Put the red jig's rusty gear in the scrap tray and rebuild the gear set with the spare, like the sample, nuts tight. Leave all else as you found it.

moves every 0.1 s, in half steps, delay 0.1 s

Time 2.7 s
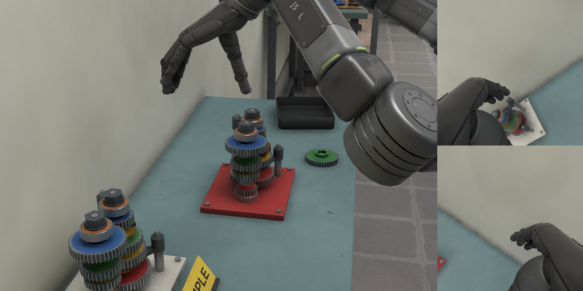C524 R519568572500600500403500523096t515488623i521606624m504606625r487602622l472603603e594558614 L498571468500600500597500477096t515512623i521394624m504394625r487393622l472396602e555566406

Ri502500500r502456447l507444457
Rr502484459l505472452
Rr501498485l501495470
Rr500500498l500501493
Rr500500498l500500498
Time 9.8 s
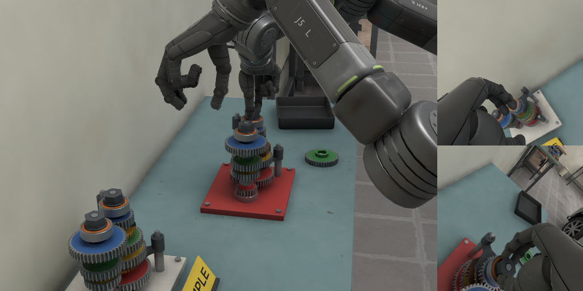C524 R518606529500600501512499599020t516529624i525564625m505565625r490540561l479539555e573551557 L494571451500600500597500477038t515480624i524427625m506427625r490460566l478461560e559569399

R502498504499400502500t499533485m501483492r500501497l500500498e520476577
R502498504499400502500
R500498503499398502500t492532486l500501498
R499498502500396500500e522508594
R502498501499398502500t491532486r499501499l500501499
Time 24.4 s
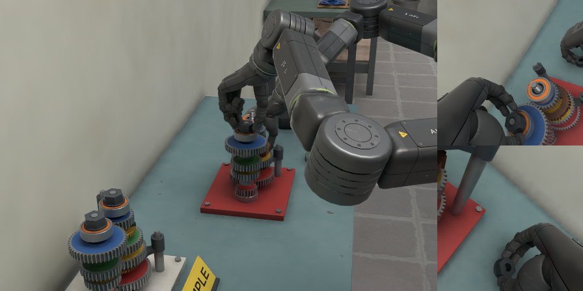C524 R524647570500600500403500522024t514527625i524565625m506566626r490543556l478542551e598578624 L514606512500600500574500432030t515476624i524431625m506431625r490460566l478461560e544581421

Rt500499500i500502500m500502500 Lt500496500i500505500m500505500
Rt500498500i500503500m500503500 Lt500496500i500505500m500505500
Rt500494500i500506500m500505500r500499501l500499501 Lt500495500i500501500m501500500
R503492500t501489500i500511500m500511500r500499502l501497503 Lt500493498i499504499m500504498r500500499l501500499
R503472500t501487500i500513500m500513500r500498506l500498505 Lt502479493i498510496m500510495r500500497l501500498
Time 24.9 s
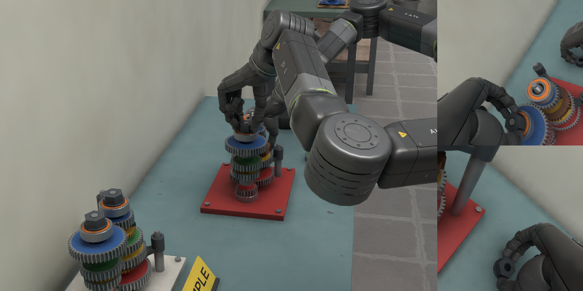C524 R524647570500600500403500522033t514523625i524570625m506570625r490543556l478541551e598578624 L514606512500600500574500432024t515473625i524434626m506433626r490460566l478461560e544581421

R503450500r500499504 Lt503468487i498517494m499517493l501500497
R501442498r500497504l500500503 Lt504466485i498519493m499518492r500500497
R501444498r500499505 L503496500500494500500m499518492r500500497l500500497
R503464500l501500502 L503496500500462500500t504466485r500500497
L503496500500426500500r500500497l500500498e491468536
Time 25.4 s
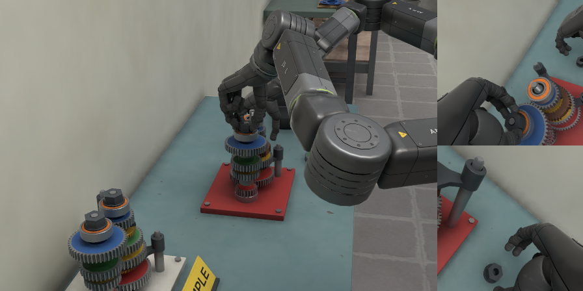C524 R524635570500600500403500522056t515511625i524582625m506582625r490540564l478539557e600573624 L514606512500600500580500439020t514470624i525435625m506434625r490460562l479461555e544581422

Rr500500502l501500502 L503496500500404500500m499519492r500500497l501499498
Rr500500501l500500502 L501496498500398500500
L500496500500398500500t512468486m499520491r500499497l500499498e493438580
L501496498498398499500e505410581
R501496498e498500499 L502496497498398499500t519468486i496514495l500500498e515402584
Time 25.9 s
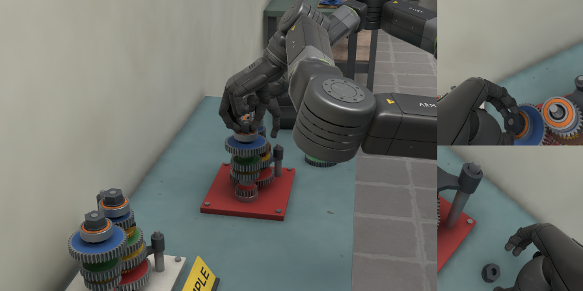C524 R524635570500600500403500522056t515511625i524582625m506582625r490540566l478539559e600573624 L514606513500600500599500511016t504468622i525439624m506434625r490460558l479459553e542572435

Re498498499 L502496497500398500500t521468486r499499499l500499498e521412588
L503496500500398500500e528422593
L500496500500404500500e532434591
L498496503500436500500i496518493m501516492r500499499
hold
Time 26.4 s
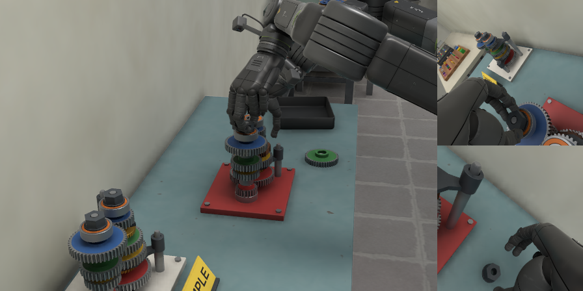C524 R524635570500600500402500522056t515511625i524582625m506582625r490540566l478539559e600573624 L515605512500600499558501581018t516470624i525436625m504438625r490459557l478458551e548551455

Lt508466484i496520492m501511494r500498499
hold
hold
Lt504482494i498510497m500505497e504492501
L494496501t500501500i501500500m500501500r500501500
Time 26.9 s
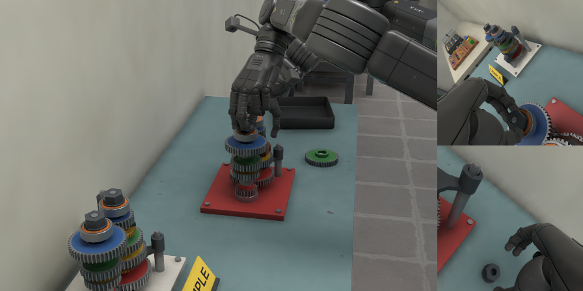C524 R524635570500600500403500522056t515511625i524582625m506582625r490540566l478539559e600573624 L516605512500600499553501585017t517470624i524435625m506440624r490457556l478458551e549550459

Li500499500m500499500e508486503
L494498501t501501500i500498500m500498500
Lt502500500i500497500m500498500
L496500499503504500500t502501500i500497500m500498500e502496501
L478498493503514500500t501507499i500492500m500491500r500500503l500501503
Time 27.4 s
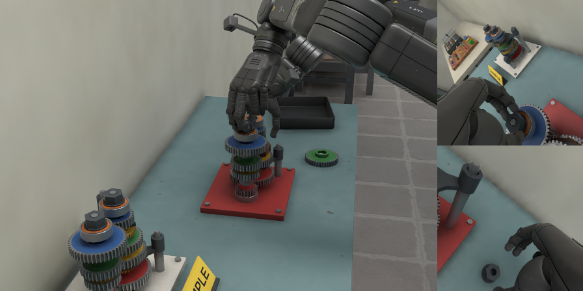C524 R524635570500600500403500522056t515511625i524582625m506582625r490540566l478539559e600573624 L514605512500600499553501585025t516474625i525433625m506437624r490458556l478458551e550547460

L459496485503528500500t500511499i499491500m501485500r500501504
L453496480502536501500t501509499i499493500m501486500r500503505l501502506
L461498479500538500500m501494501r500501506l500501504
L474500478500536500500t500497500m500500501l500500502
L486500475500536500500t498492500r500499503l500500502
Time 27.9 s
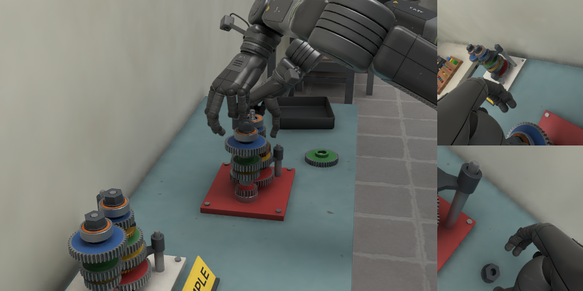C524 R524635570500600500403500522056t515511625i524582625m506582625r490540566l478539559e600573624 L505605509500600499573501568054t519493624i524424625m507423625r490460563l478460556e550547452

L500498473500538500500t496490500r500500502
L514500475501540498500t492489500
L526500485501540498500t489493500r500500502l500500502e508494449
L534500498501540498500t487499500r500500501e507496460
L532500517500540500500t491504500e499508474
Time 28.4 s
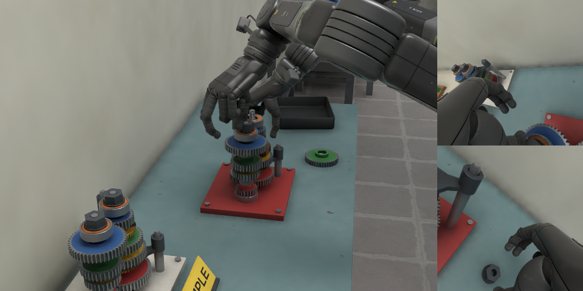C524 R524635570500600500402500522056t515511625i524582625m506582625r490540566l478539559e600573624 L506604505500600500589500546037t517475623i524424625m506424625r490459566l478460559e551546441

L527500530500540500500t494506501l501500501
L513500537500538500500t501505501
L503500540501536498500t505505501
L493500540501536498500t509504501
L483498537502536501500t512501501
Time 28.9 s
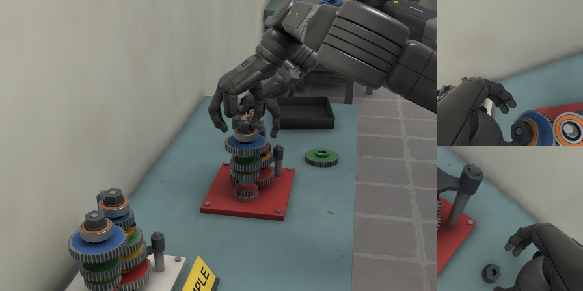C524 R524635570500600500402500522056t515511625i524582625m506582625r490540566l478539559e600573624 L511605512500600499599500515047t506485624i524424625m506424625r490459566l479460560e550548438

L471498526502534501500t512496501
L466498512502534501500t509492500
L470498497502536501500t504490499
L478496486502536501500t500491499
L491496478502536501500t497495499e504512458
